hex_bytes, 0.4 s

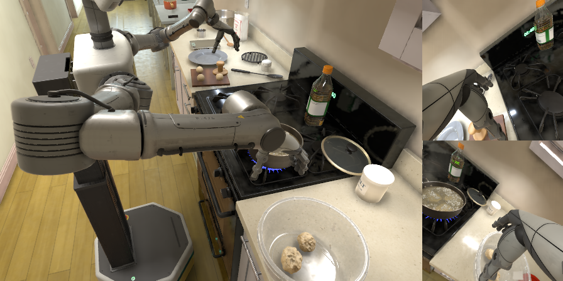R 167 512 508, 0 100 0, 96 0 28, 104, tips 9 -10 133, 25 112 135, 7 113 135, -11 113 131. L 73 516 1348, 0 100 0, -94 0 -34, 104, tips 9 10 133, 25 -112 135, 7 -113 135, -11 -113 131. Base. Camera 1701, 0 63 77, 100 0 0

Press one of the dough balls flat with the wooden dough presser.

8008008008008008000008008008008008008008008008008008008008008008008008008000008008008008008008008008008008008008009126688CC
